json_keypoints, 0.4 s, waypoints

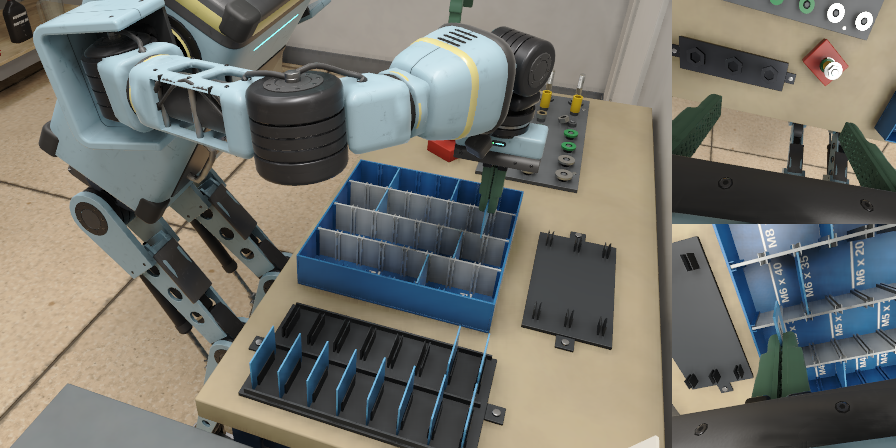R 554 -137 114, -1 -1 -100, -100 1 1, 1. L 419 260 245, -1 0 -100, 0 -100 0, 110. Base. Camera 605 -908 631, -27 75 -60, 94 34 0
{"right": {"points": [554.6, -136.1, 234.3, 564.1, -137.2, 114.2, 543.4, -137.1, 114.4]}, "left": {"points": [420.2, 260.1, 365.0, 419.5, 195.5, 244.8, 419.3, 325.5, 245.2]}, "base": [0.0, 0.0, 0.000]}

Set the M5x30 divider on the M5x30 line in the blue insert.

{"right": {"points": [559.1, -103.0, 227.7, 568.6, -103.8, 107.7, 548.6, -103.6, 107.8]}, "left": {"points": [420.2, 260.1, 365.1, 419.6, 195.4, 244.9, 419.3, 325.4, 245.3]}, "base": [0.1, 0.0, 0.000]}
